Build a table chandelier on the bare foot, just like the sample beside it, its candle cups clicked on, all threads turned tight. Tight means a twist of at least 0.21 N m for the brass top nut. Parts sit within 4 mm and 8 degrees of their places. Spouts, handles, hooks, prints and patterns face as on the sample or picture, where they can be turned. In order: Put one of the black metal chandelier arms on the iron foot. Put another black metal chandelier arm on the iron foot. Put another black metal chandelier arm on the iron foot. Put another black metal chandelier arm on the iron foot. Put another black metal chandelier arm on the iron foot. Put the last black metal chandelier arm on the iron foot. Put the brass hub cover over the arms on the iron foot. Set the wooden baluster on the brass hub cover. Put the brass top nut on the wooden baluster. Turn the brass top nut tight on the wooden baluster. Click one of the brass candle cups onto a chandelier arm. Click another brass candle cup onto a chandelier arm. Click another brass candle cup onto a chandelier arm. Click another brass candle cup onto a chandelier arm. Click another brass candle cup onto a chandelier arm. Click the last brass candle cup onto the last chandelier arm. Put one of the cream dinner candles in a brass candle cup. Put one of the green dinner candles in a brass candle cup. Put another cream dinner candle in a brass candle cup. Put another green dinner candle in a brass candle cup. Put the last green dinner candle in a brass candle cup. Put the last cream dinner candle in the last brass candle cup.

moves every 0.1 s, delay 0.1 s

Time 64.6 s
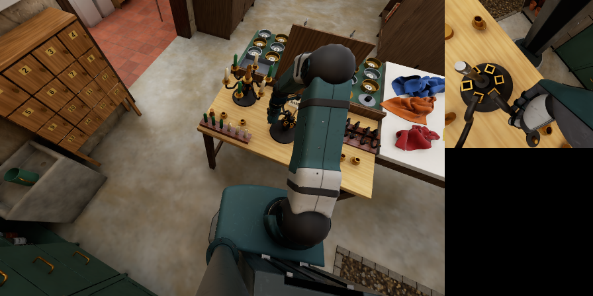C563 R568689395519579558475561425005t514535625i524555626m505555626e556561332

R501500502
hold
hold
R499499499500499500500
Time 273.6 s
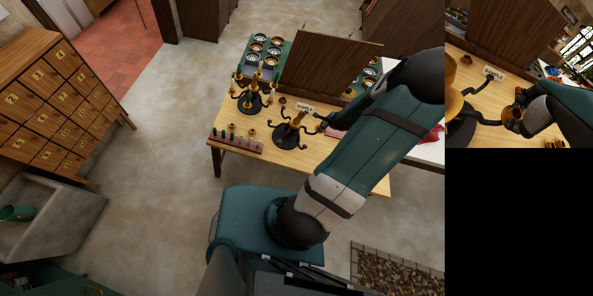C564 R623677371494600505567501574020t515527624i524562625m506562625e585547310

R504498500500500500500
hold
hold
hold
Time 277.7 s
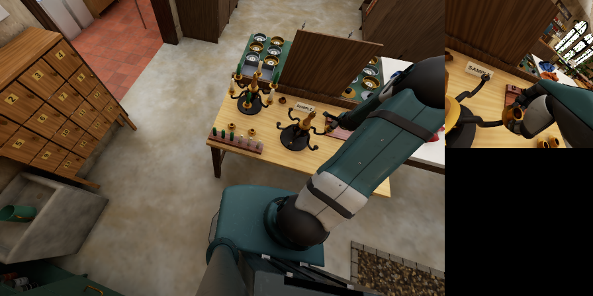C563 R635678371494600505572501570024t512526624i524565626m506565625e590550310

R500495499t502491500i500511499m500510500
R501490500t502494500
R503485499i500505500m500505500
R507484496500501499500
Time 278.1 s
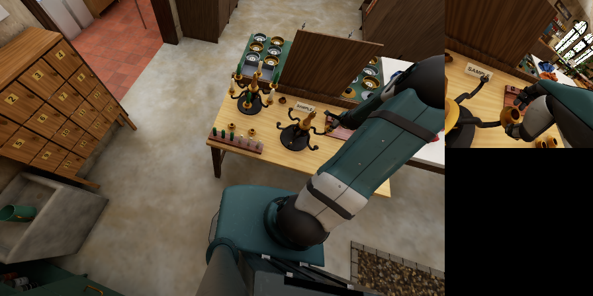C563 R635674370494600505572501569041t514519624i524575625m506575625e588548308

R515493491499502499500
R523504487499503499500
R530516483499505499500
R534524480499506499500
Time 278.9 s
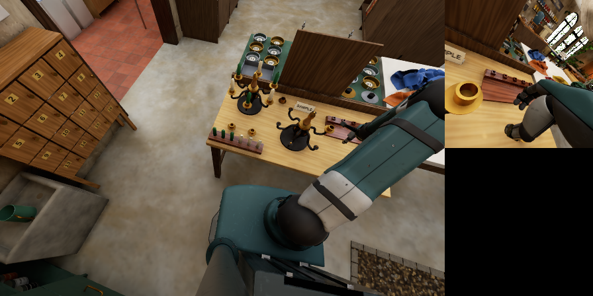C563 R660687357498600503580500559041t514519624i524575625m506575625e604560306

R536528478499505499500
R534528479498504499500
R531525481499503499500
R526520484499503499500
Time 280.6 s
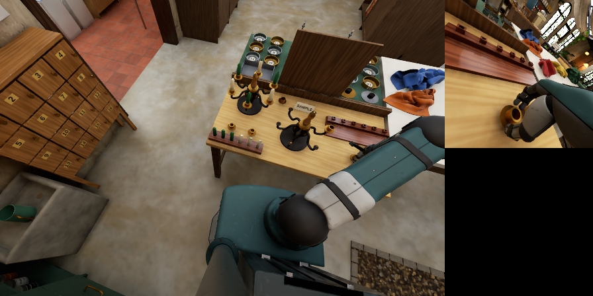C563 R681709345500600500585500552041t514519624i524575625m506575625e618582303

hold
Rt501504500i500495500m501496500
hold
Rt501504500i500495500m500496500
Rt500503500i500495500m500496500
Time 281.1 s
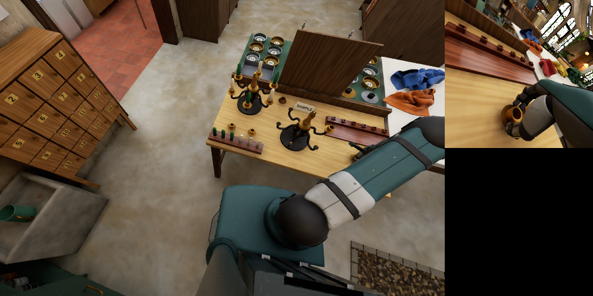C563 R681709345500600500585500552033t515522624i524570625m507571625e618582303

Rt500503500i500495500m500496500
Ri500495500m500496500
Rt500503500i500495500m500496500
Ri500495500m500496500
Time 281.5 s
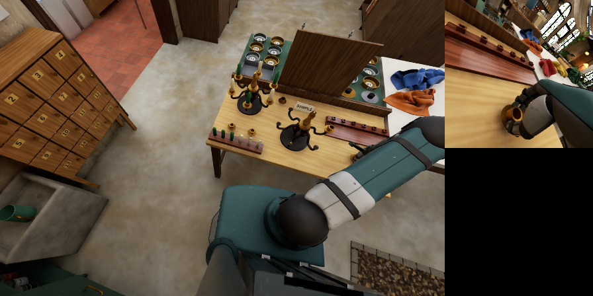C563 R681709345500600500585500552025t515525624i524564626m507566625e618582303

Rt500499501i499500500m500496501
R500500500500500500500m500495500
Rt500499500m500495500
Rt500506499i500496499m500498499
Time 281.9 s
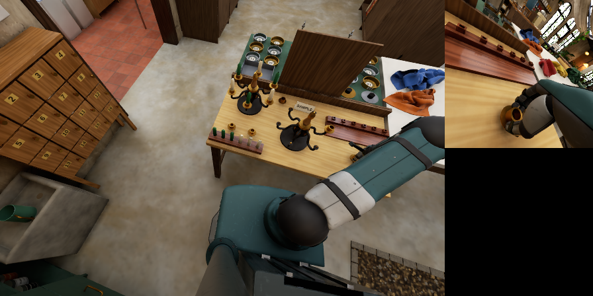C563 R681709345500600500585500552025t515523625i523564626m507561626e618582303

Rt501514497i500493498m500497498
Rt501515497
Rt501514497i499493499m499495498
Rt501514496i498493498m499494497
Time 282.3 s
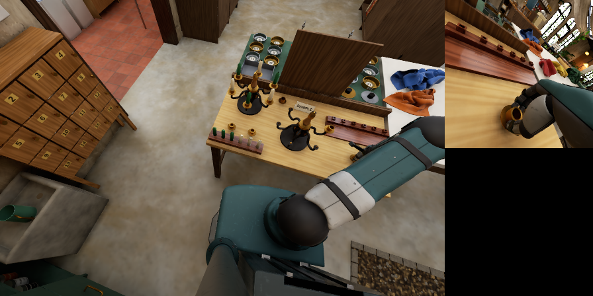C563 R681709345500600500585500552021t515526624i524562625m507562625e618582303

hold
hold
R500495500
R498488500
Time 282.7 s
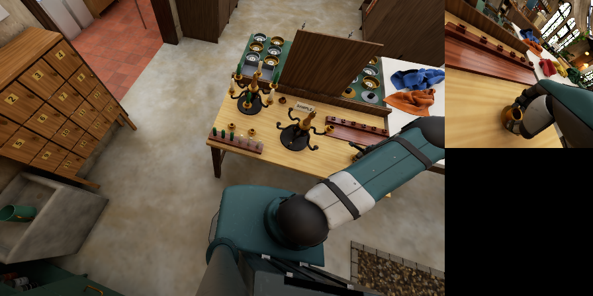C563 R681708345500600500585500552021t515526624i523562625m506561625e618581303

R491479500
R482472501501499500500
R470470501501498500500
R460472502500496500500t502515497i499492498m500494498
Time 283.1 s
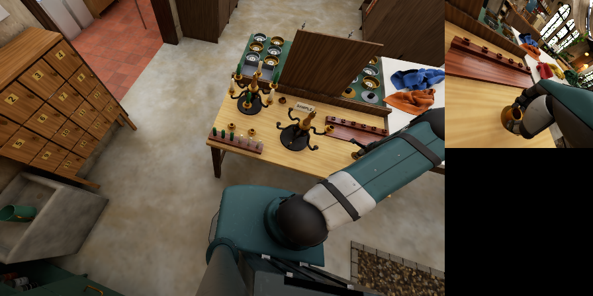C563 R673698345500600501585499553021t515526624i523562625m506562625e613569302

R455475502500495501500t502517496i499491497m500493498
R453477502500495501500t502519495i499490497m500492497
R452478503501495500500i498489496
R452479503501495500500
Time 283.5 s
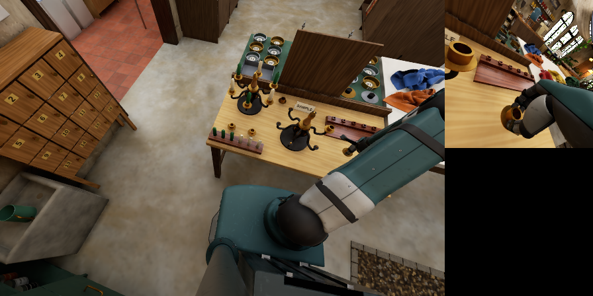C563 R653687345500600502580499560021t515526624i524562625m506562625e602555302

R452479503500494501500
R452479503500494501500
R452478504501493501500
R453479504500493501500
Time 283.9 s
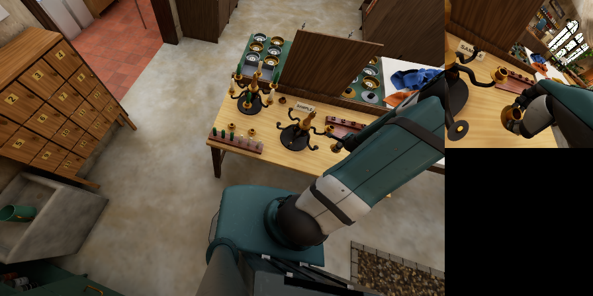C563 R632677346500600503574498567021t515526624i523562625m506562625e590544300

R458481503500493501500
R464484503500494501500
R474489503500495501500
R483494502t502516495i499491497m500493497
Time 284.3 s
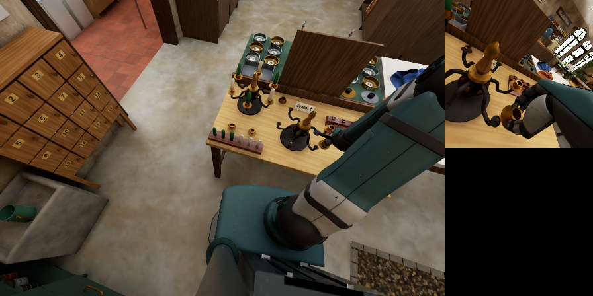C563 R617670346499600503568498574021t515526624i523562625m506562625e580536297

R492497502500499500500t502514497i499492498m500494498
Rt502513497m500495498
R499500501500500500500
hold
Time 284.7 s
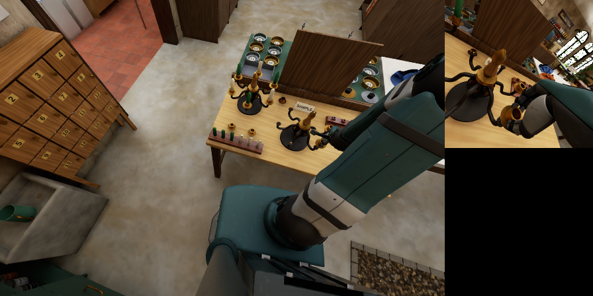C563 R615670347499600503567498574021t515526624i524562626m507562625e578536296

hold
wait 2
R500503500501501500500
R500507500
R501511500502502501500
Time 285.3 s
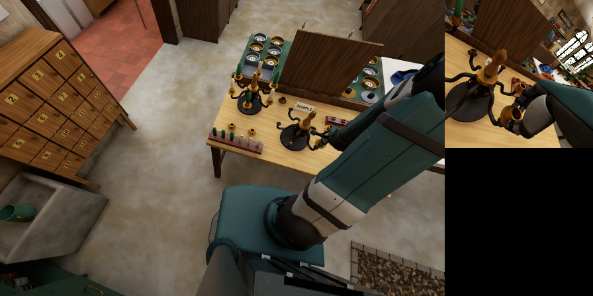C563 R615671347499600504567498574021t515526624i524562626m507562625e580537298

R501514501502503501500
R501513501502503501500
R500509500
R500504499501501500500
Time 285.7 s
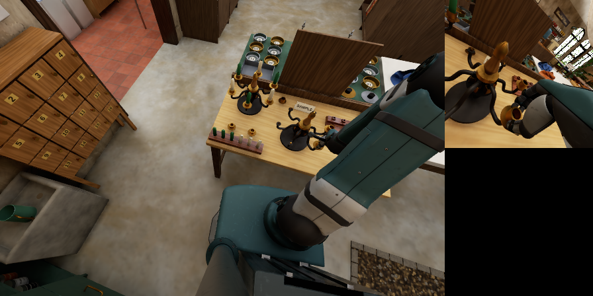C563 R615676347497600507570497571021t515526624i524562626m507562625e583541301

hold
R500500500
hold
hold
R500503500
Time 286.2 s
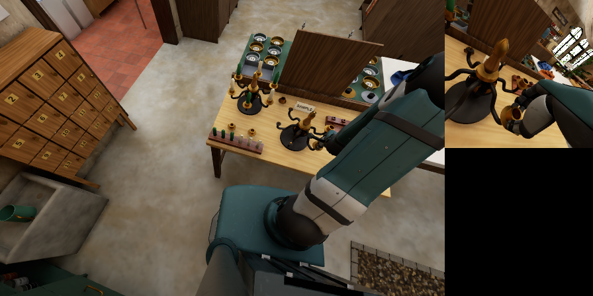C563 R615677347498600507571497571021t515526624i524562626m507562625e583541302

R500506500
R500508500
R499510500t502516496i498491497m499494498
R499511500t503518495i498490497
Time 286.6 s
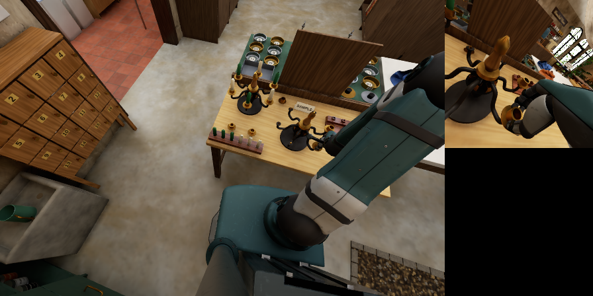C563 R615679347498600508571496571021t514525624i524561625m506561625e585543304

R499512500t503520494i498490496m500493497
Ri499491497m500492497
R499511500t503520495
hold
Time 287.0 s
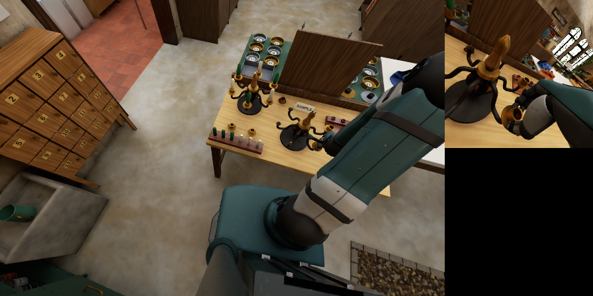C563 R615679348498600508571496571021t514526624i524561625m506561625e585543304

hold
hold
R500508500
R499502500
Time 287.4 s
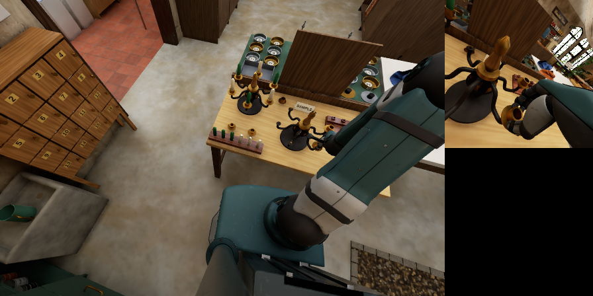C563 R615678348497600507571497571021t514526624i524561625m506561625e584542304

R499497500
R499492499
R500493500
Rt501513497i498492498m500494498
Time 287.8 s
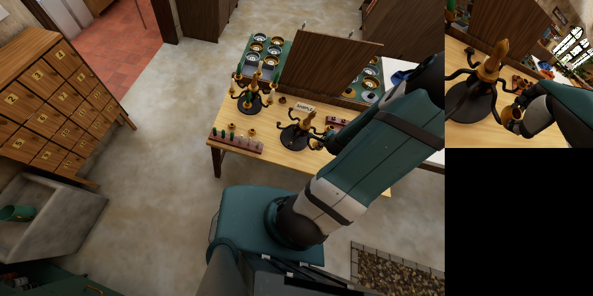C563 R615676347497600507571497571020t515526624i524562625m506561625e583540301

Rt501514496m500493497
Rt501513497m500494497
hold
hold
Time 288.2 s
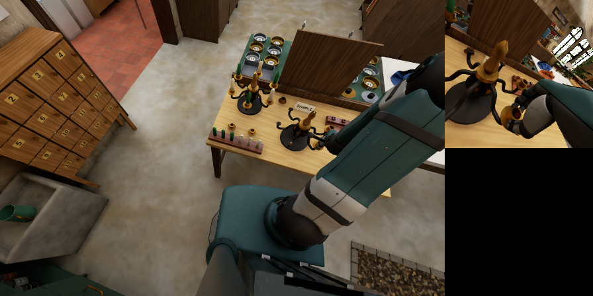C563 R615676347497600507571497571021t515526624i524562626m507562625e583540301

hold
R500502499
R500504499
R500503500
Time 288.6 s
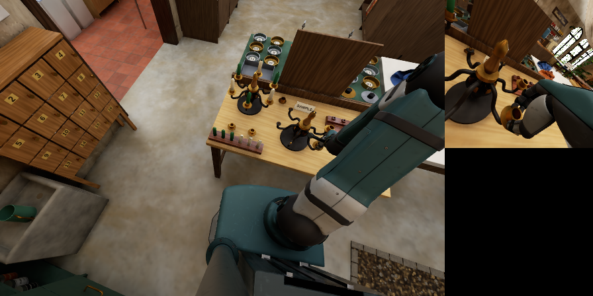C563 R615677347498600507571497571021t515526624i524562626m507562625e583541302

hold
hold
R500501500t501510498i499494498m499496499
Rt500503499i500498499m500499499
R500500500t500499500i500501500m500501500
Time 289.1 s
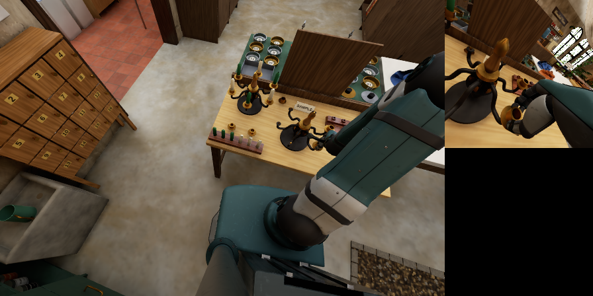C563 R615678347497600507571497571022t515525624i524562626m506562625e584541302

R500498500t500497500i500503500m501503500
R500494500t500495500i500505500m500505500
R501489500t500491500i500512500m500513500
R505483499500501500500t501495500i500510500m500510500
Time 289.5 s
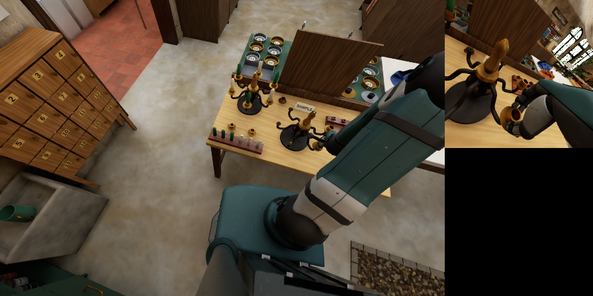C563 R615676347498600507571496571030t514521624i524567626m507566625e582540300

R512482499499502500500t501499500i500506500m500506500
R525490498499504500500
R537500497499506500500t500502500
R545509497499507500500
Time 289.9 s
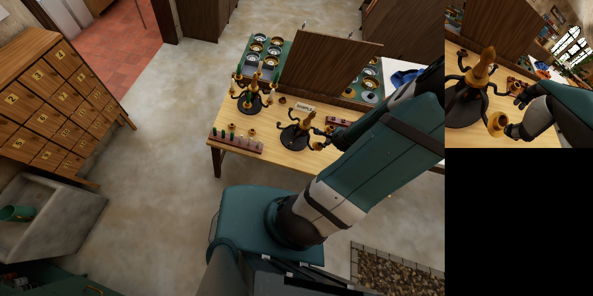C563 R623670347498600507574497567041t515518624i524575626m507575625e584538297

R549515496499507499500
R551517495499507499500
R551517495499506499500
R551517495499506499500
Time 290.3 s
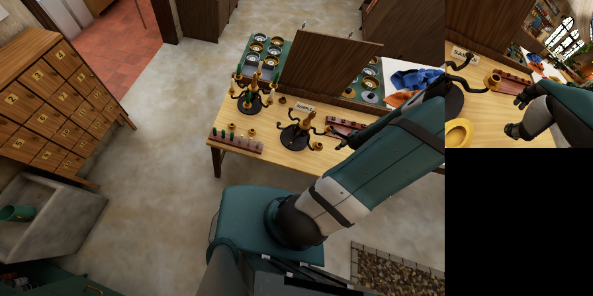C563 R644677346499600505581498559040t515519624i524575626m507575625e596547299

R550517495499506499500
R550518494499505499500
R551518494498504499500
R551517495499504500500
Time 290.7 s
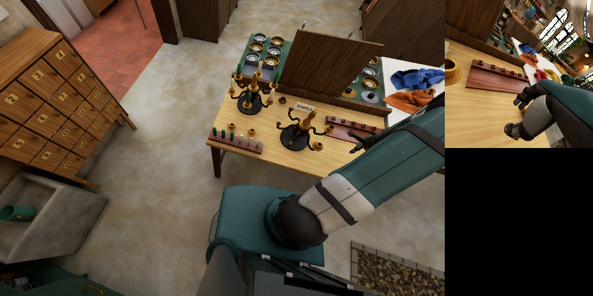C563 R666684344499600503585499553040t515519624i524575626m507575625e607558299

R550517496499504500500
R549519495499504499500
R547521495499503499500
R539523496499502499500
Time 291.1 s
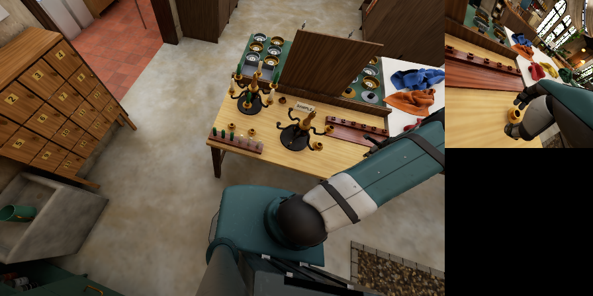C563 R687693343499600501588500547040t515519624i524575626m507575625e617573298

R529525497
R517521498500501499500
R507514499
R502507500
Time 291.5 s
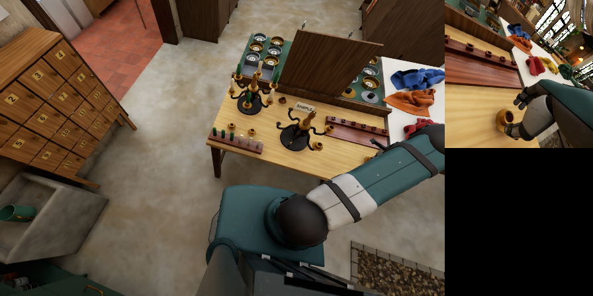C563 R698702342499600500589501546040t515519624i524575626m507575625e622585298

hold
hold
hold
hold
R500506500
